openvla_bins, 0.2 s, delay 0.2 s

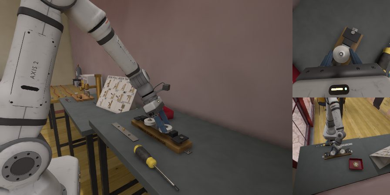R 81 121 604, 48 88 4, -34 23 -91, 55. Camera 1170, 0 -97 -24

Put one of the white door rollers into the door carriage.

128 128 128 128 128 128 116
